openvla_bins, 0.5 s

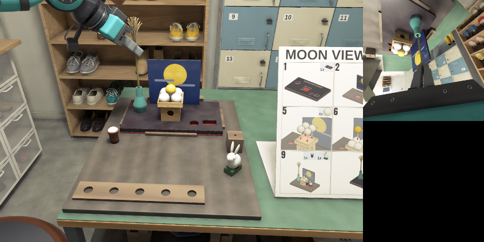R -116 -182 722, 56 38 74, -60 -43 68, 5. Camera 433, 0 -85 -53

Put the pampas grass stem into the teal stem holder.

128 136 133 128 128 128 10
